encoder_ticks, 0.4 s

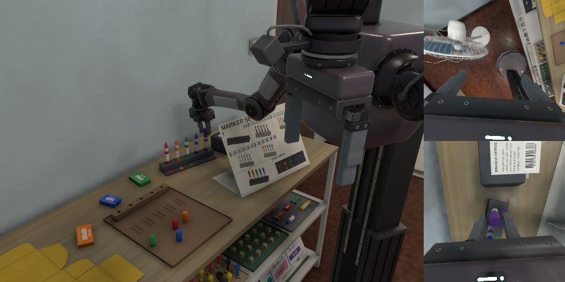R joints 3 33 62 56 8 -85 73, 181 -761 936, -19 -11 -98, -54 84 1, 33. L joints -2 144 19 105 -84 55 119, 397 344 1416, 0 0 -100, 0 -100 0, 110. Torso joints 922. Base. Camera 670 701 1647, -30 -84 -44, -94 34 -1
2082,2418,2756,2683,2141,1083,2881,33,2025,3688,2260,3241,1094,2677,3399,110,922,0,0,2048

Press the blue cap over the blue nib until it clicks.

2068,2395,2738,2789,2151,1006,2876,33,2024,3687,2259,3240,1094,2677,3397,110,922,0,0,2048
